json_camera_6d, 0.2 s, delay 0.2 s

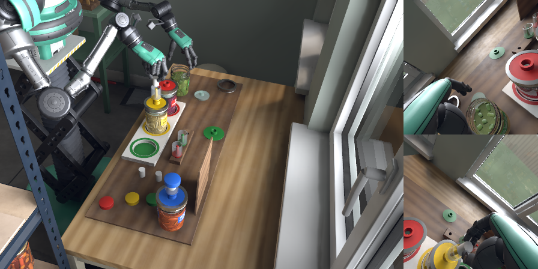R -162 -202 1301, -2 77 64, 97 17 -18, 14, tips 15 32 124, 24 61 125, 7 62 125, -10 43 56, -22 41 51. L -89 -304 1559, -7 76 65, -87 -37 34, 96, tips 15 10 124, 24 -103 125, 6 -104 126, -10 -40 66, -22 -39 59. Base. Camera 963, 7 -75 -65
{"right": {"position": [-0.162, -0.202, 1.301], "rotation": [0.253, -0.620, 0.743, 0.967, 0.174, -0.184], "gripper": 0.014, "thumb": [0.015, 0.032, 0.124], "index": [0.024, 0.061, 0.125], "middle": [0.007, 0.062, 0.125], "ring": [-0.010, 0.043, 0.056], "little": [-0.022, 0.041, 0.051]}, "left": {"position": [-0.089, -0.304, 1.559], "rotation": [-0.493, 0.543, -0.679, -0.867, -0.366, 0.338], "gripper": 0.096, "thumb": [0.015, 0.010, 0.124], "index": [0.024, -0.103, 0.125], "middle": [0.006, -0.104, 0.126], "ring": [-0.010, -0.040, 0.066], "little": [-0.022, -0.039, 0.059]}, "base": [0.000, 0.000, 0.000]}

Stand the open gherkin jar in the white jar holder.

{"right": {"position": [-0.163, -0.187, 1.313], "rotation": [0.253, -0.620, 0.743, 0.967, 0.174, -0.184], "gripper": 0.000, "thumb": [0.016, 0.044, 0.120], "index": [0.023, 0.055, 0.123], "middle": [0.007, 0.056, 0.123], "ring": [-0.010, 0.043, 0.056], "little": [-0.021, 0.041, 0.051]}, "left": {"position": [-0.089, -0.282, 1.579], "rotation": [-0.495, 0.542, -0.680, -0.867, -0.366, 0.339], "gripper": 0.096, "thumb": [0.015, 0.010, 0.124], "index": [0.024, -0.103, 0.126], "middle": [0.006, -0.104, 0.125], "ring": [-0.010, -0.040, 0.065], "little": [-0.021, -0.039, 0.059]}, "base": [0.000, 0.000, 0.000]}
